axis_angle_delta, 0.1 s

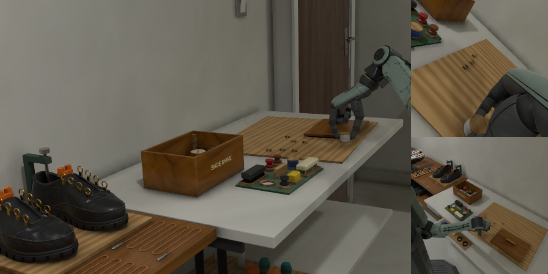R 154 -450 53, 0 0 -100, 87 -50 0, 13, tips 20 33 148, 20 79 150, 8 52 81, -13 49 73. Base. Camera 939 1102 481, -20 -95 -24, -97 22 -5

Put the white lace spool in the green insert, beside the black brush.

position: 3.2 2.3 2.1; rotation: 0.00 0.00 1.00 3.5; gripper: 0.0; thumb: 0.1 1.2 -0.3; index: 0.2 -1.3 -0.3; middle: 0.0 0.0 -0.4; ring: 0.0 0.1 -0.3
base: 0.0 0.0 0.0
